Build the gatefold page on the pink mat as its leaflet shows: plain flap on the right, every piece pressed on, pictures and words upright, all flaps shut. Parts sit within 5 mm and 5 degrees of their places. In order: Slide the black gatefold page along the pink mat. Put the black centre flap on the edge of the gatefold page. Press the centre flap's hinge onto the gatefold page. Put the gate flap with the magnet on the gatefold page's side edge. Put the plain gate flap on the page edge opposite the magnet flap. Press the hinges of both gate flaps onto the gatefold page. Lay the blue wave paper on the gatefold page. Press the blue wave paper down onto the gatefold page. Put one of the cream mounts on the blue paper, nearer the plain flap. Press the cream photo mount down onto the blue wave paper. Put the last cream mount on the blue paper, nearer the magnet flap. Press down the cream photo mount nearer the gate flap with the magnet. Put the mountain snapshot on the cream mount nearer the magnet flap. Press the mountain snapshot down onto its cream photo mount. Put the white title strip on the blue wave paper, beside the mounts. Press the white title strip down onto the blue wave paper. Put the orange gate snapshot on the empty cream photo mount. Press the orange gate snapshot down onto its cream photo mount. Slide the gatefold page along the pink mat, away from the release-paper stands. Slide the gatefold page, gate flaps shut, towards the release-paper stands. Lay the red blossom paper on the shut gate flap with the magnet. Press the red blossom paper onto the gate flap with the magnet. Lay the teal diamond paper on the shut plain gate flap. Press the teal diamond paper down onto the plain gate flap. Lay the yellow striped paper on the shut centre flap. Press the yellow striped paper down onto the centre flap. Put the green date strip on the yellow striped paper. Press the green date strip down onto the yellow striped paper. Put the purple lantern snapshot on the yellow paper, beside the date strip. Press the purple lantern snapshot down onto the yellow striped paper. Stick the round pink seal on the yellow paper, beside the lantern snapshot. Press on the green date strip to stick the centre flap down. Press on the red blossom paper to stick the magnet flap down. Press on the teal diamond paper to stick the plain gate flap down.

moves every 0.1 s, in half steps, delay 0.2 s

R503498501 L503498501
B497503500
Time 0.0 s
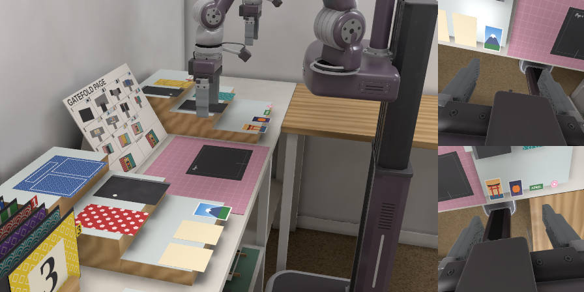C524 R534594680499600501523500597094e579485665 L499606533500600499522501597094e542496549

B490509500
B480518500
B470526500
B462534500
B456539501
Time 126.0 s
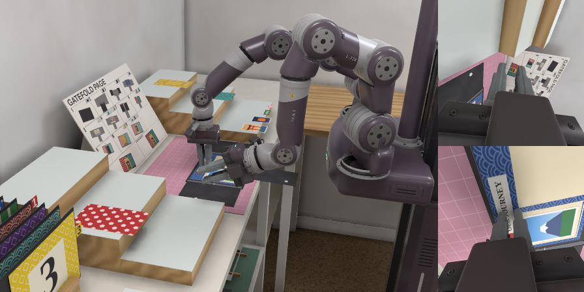C524 R495675592505600499597494476012e549579599 L495647523412542522459409510017e559555513

R500514500
R502514504
hold
R503508503
hold
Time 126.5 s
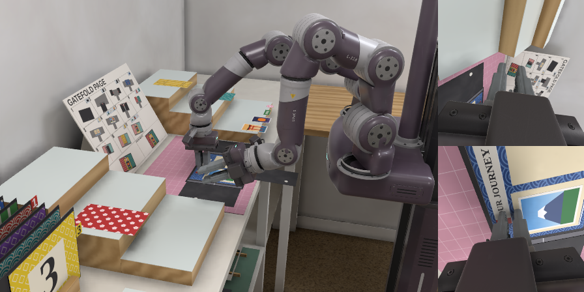C524 R495677587505600499597495476012e548581598 L496647523412542522459409510017e559555513

R503506503
R503496503499500498500
R504486509
R512484543
R523490577
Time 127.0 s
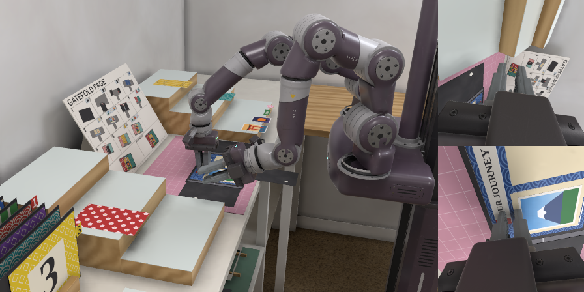C524 R494676588506600499597494476012e548580598 L495647523412542522459409510017e559555513

R529496595
R525498592
R515504559
R508510523
R503514503
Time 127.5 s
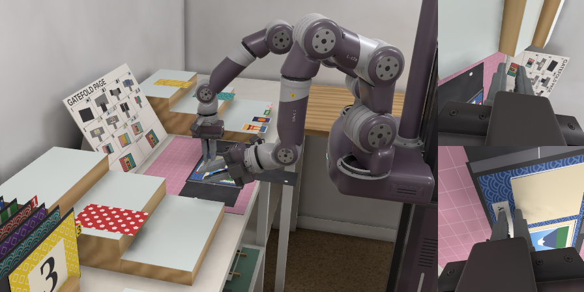C524 R500676608505600498597494476012e550575609 L495647524412542522459409510017e559555513

R502512499
R502508499
R502508499
hold
R502506499500500500500
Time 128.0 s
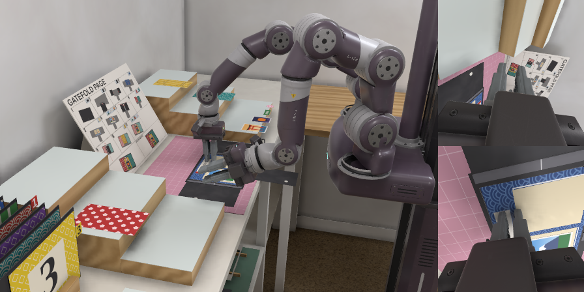C524 R500677608505600499597495476012e550576610 L496647523412542522459409510017e559555513

R502488499502502510500
R503468501505500522500
R503454507505490522500
R505454515503480516500
R503458527503472521500
R502458539503472531500
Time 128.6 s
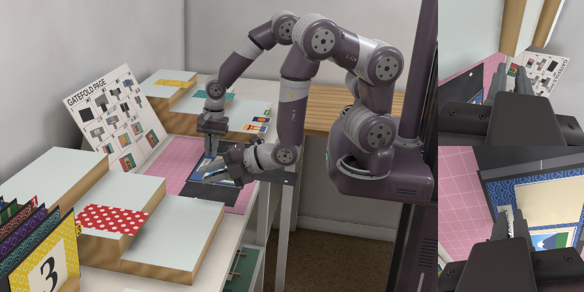C524 R500670609491600501598509483012e556566609 L495647523412542522459409510017e559555513

R504470544504486544500
R508482549506502554500
R514482553506510559500
R521474558505514561500
R531464570510518561500
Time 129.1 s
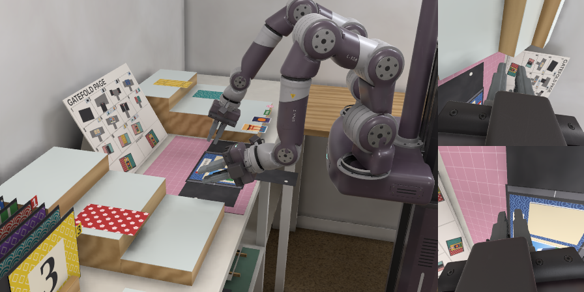C524 R501663620452588504588548493012e569556615 L495647523412542522459409510017e559555513

R539454574511520559500
R554448579512520556500
R569450577511520550500e542510530 Le498500501
R591462563510514537500
R610472550507508525500
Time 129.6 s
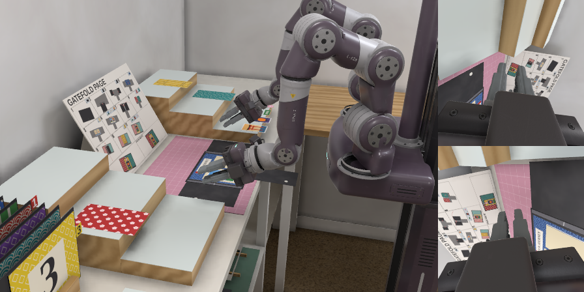C524 R513651639417553520551585487012e580555622 L495647523412542522459409510017e559555513

R621480541506502519500
R624486537505500515500
R622488534504498514500e567514588
R617488532501498513500e587516593
R593488527501498513500
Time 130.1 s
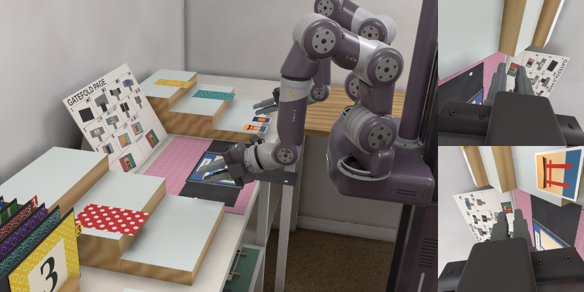C524 R544646650410537524536593491012e596556637 L495647523412542522459409510017e558554513

R567492518501500508500
R535496511502500504500
hold
R503502501
hold
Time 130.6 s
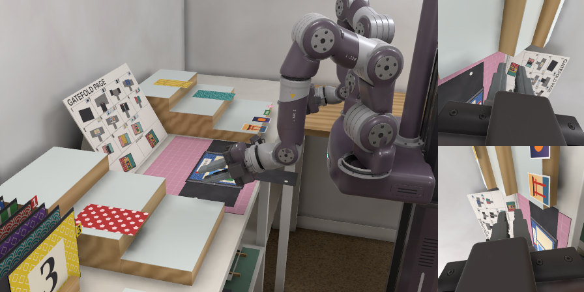C524 R559644654408531524530595492012e612558648 L496647523412542522459409510017e558554513

hold
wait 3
R499500498
hold
hold
hold
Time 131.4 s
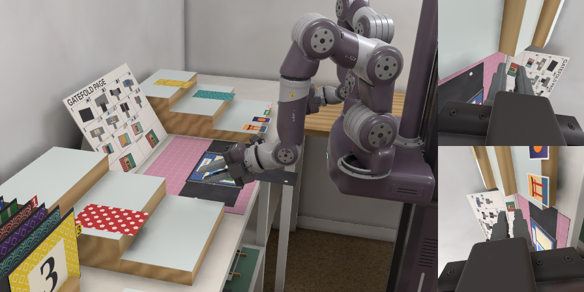C524 R559644654408531523530595492012e612559648 L496647524412542522459409510017e558554513

R498516501501500502520
R492540501
R486568502501500502500
R480586504502500504500
R471580504502500504500
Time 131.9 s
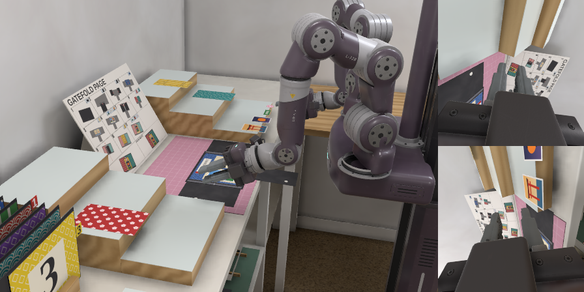C524 R557652655407530524529596493032e608568654 L496647523412542522459409510017e558554513

R466564506
R464534507
R467512506
R478500505
R488500503
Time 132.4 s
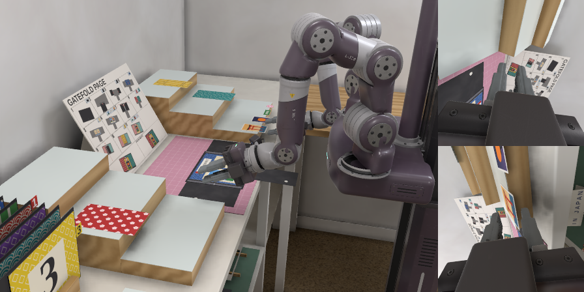C524 R548666657407527524527596493032e596584657 L495647524412542522459409510017e558554513

hold
R500498500
hold
hold
R502498499500500500468
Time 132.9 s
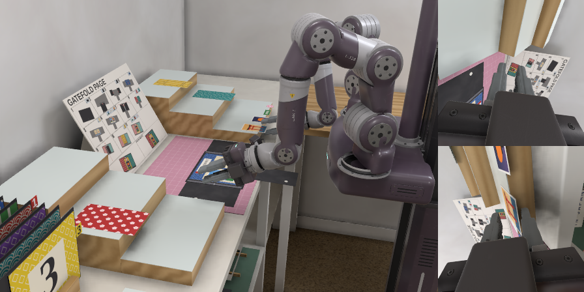C524 R547666657407528524527596493032e594583656 L495647524412542522459409510017e558554513

hold
hold
hold
hold
R498494501
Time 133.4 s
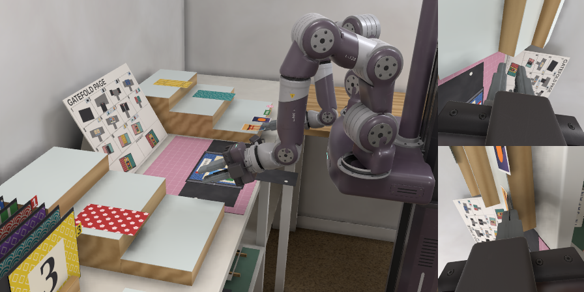C524 R547666657407528524527596493000e594583656 L496647524412542522459409510017e558554513

R496488500
R492478501
R488468503
R489454500
R491444495
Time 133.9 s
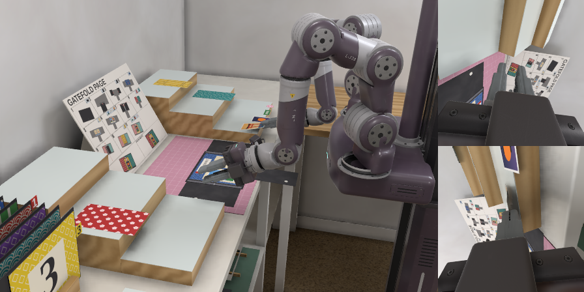C524 R545662657407528524527596493000e594579654 L495647524412542522459409510017e558554513

R497440484500500500500
R493444470498500496500
R462458464497502488500
R426472461496502482500
R399480459496502480500
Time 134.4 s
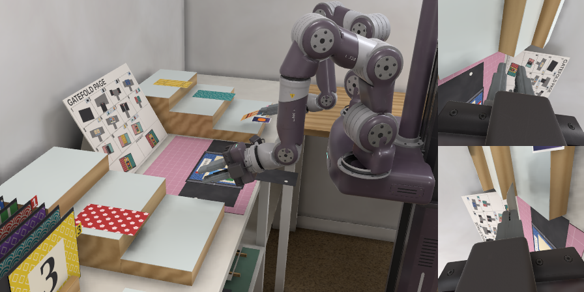C524 R541649653408532524531595492000e592562642 L496647524412542521459409510017e558554513

R391484456495502478500
R398490447492498473500
R413500436491492469500
R438514418489484461500
R461524406491478454500
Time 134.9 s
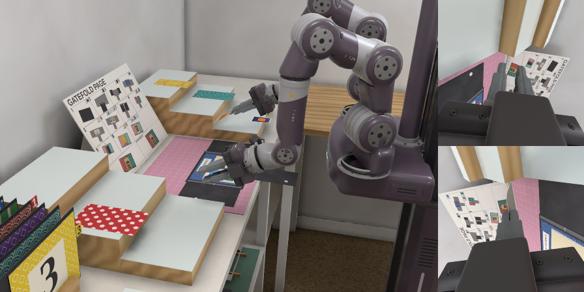C524 R515646639418553521551585487000e583550621 L495647523412542521459409510017e558554513

R479526402493474449500
R491522410494474446500
R499514418493476444500
R504506426495480445500
R507500438497488449500
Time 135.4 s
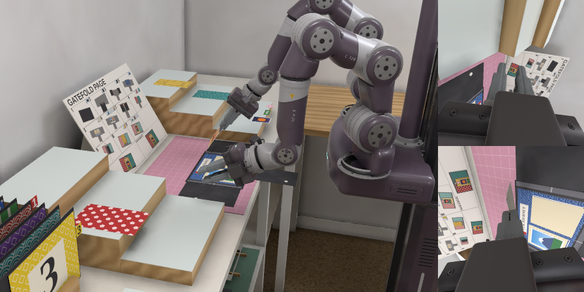C524 R509652616447585503585553496000e579546612 L495647523412542521459409510017e558554513

R508498453499500459500
R499506478499518474500
R493512499499532487500
R492512508498532496500
R495508509500524500500
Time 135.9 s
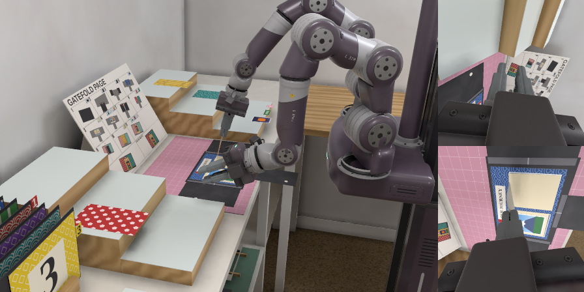C524 R508653605476597503596525488000e572549607 L495647523412542522459409510017e558554513

hold
R501500502500504500500
R501498502
hold
hold
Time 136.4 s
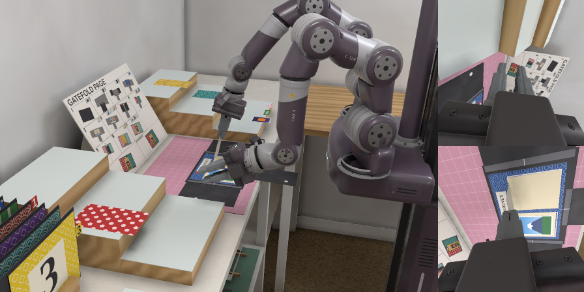C524 R507654606477597506594524477000e571550607 L495647523412542522459409510017e558554513

hold
hold
R504498500
hold
R503498501
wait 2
R506514499
R512528497
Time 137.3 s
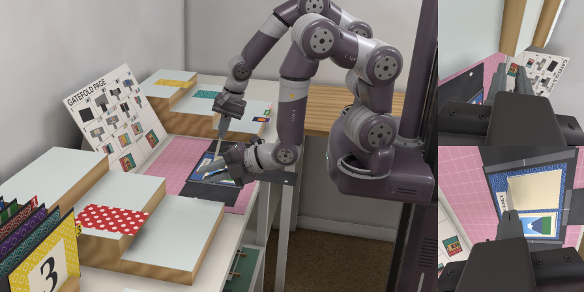C524 R508654607477597506594524477000e571550607 L495647523412542522459409510017e558554513

R526532495
R540528491
R542528492
R536528493
R524524496
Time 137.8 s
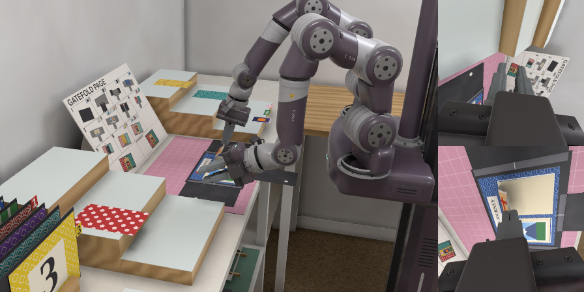C524 R513661605477597506594524477000e571552606 L495647523412542522459409510017e558554513

R516520497
R510510498
hold
hold
hold
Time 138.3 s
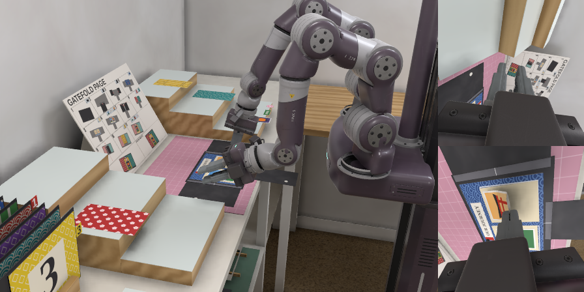C524 R518667604477597506594524477000e571553605 L495647523412542522459409510017e558554513

R503504503
R505510502
R509516500
R511520500
R508518499
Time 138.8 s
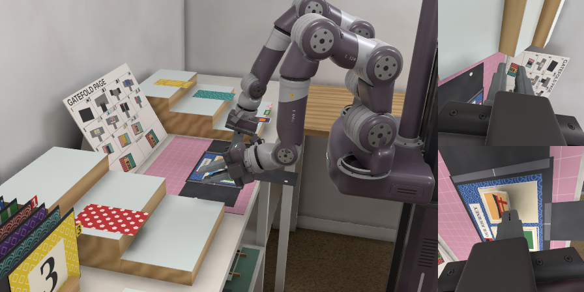C524 R518668604476597505594524477000e570555605 L495647523412542522459409510017e558554513

R504514500
hold
hold
hold
R503500501500500500517
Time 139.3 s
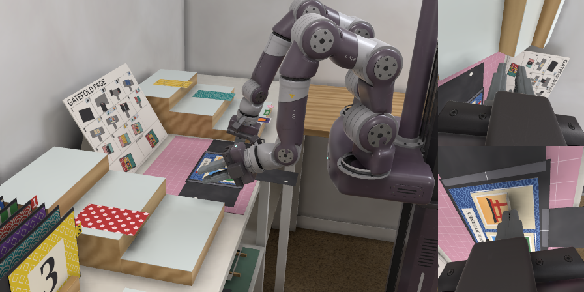C524 R519672604477597505594524477000e569557605 L495647523412542522459409510017e558554513

hold
hold
hold
R508500499500500496500
R518504496499500487500
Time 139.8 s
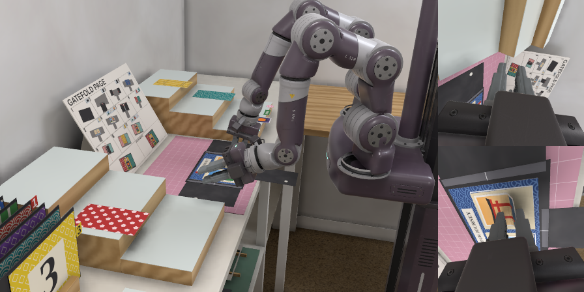C524 R519672604477597505594524477017e569557605 L495647523412542522459409510017e558554513

R524510496495500478500
R522514495493500475500
R515516495493500475500
R510514498494500481500
R506512499495500489500
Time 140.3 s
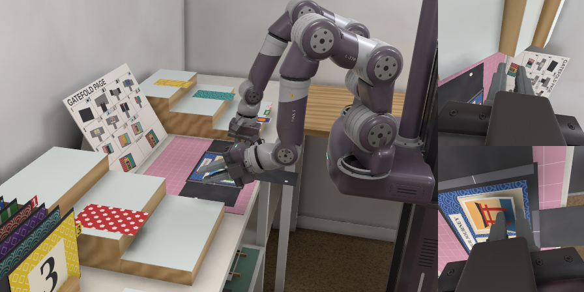C524 R523675603492600503597508477017e564559605 L495647523412542522459409510017e558554513

R504510500498500495500
R502506499
hold
hold
R503506501499500494500 L500500500500500500483
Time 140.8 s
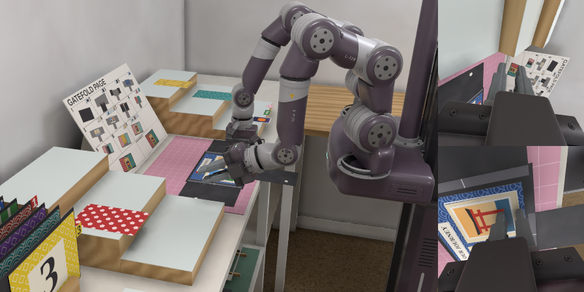C524 R524677603500600500597500476017e561561606 L496647523412542522459409510017e558554513

R503508501498500490500
R503510501499500492500 L503498501
hold
R503510501499500498500
R503508501
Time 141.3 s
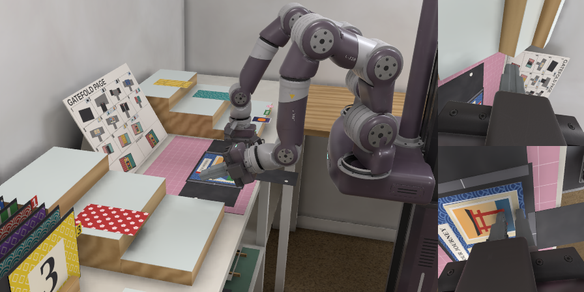C524 R524677603505600499597495476017e560562606 L496647523412542522459409510000e558554513

R503498501
R498488501
R475486507
R454490514
R440496518
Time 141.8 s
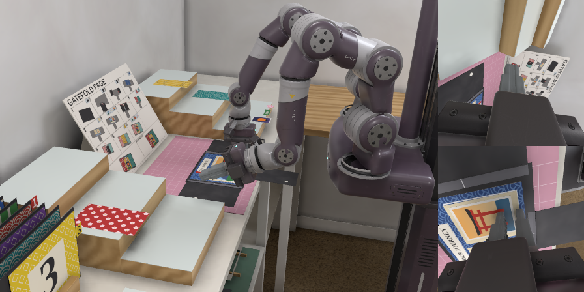C524 R523676603505600499597494477017e560562607 L495647523412542522459409510000e558554513

R442500517
R463504510
R486510504
R501512502
R504514500
